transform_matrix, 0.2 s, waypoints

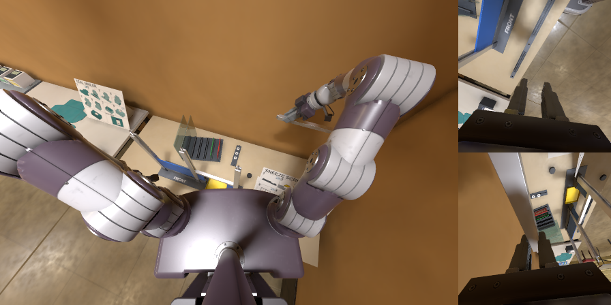R 470 -265 1240, 17 47 -87, -94 34 0, 17. L 172 381 1130, 3 22 -97, -100 -1 -4, 28. Base. Head 0 62. Camera 7 -3 1774, 47 0 -88, 0 -100 0
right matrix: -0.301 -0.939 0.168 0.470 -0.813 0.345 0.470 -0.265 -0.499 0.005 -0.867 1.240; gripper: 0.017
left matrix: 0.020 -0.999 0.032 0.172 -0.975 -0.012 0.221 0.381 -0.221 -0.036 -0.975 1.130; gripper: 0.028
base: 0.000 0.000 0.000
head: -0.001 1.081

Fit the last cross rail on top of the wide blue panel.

right matrix: -0.302 -0.939 0.168 0.469 -0.814 0.345 0.466 -0.265 -0.496 0.004 -0.868 1.240; gripper: 0.000
left matrix: 0.020 -0.999 0.032 0.172 -0.976 -0.012 0.220 0.381 -0.219 -0.035 -0.975 1.130
base: -0.002 0.043 -0.002
head: 0.001 1.079
